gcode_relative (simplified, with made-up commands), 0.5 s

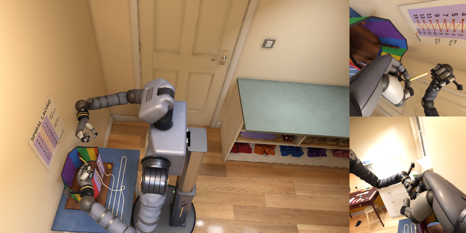R 411 -58 442, -70 56 -44, 42 82 38, 5, tips 18 32 106, 18 62 108, 7 43 74, -10 40 66, -21 39 59. L 426 44 389, -14 -96 25, -66 28 70, 0, tips 17 -37 106, 19 -52 107, 7 -43 69, -10 -41 61, -21 -40 55. Base. Camera 46 649 1600, -4 -61 -79, -100 -3 7

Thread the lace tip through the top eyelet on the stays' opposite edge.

T1 G91 G1 X-24.1 Y7.6 Z-23.2 A14.9 B23.7 C-6.4 S5.4
T2 G91 G1 X12.4 Y3.9 Z-5.0 A13.2 B-20.1 C-16.5 S0.0
